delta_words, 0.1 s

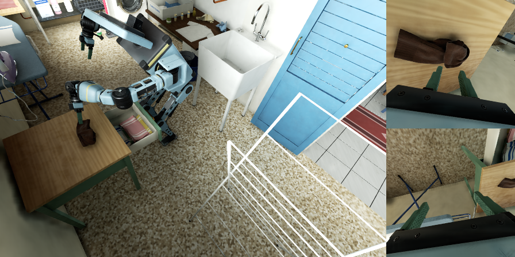R -674 844 1214, -32 91 -26, 63 0 -78, 110. L -597 983 720, 4 82 -57, 52 -50 -69, 40. Base. Camera 1806, 8 81 59, 100 -10 0

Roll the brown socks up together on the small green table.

R right 0 L right 5 down 2 near 7 tipaway 3 ccw 1 tipleft 2 open 6
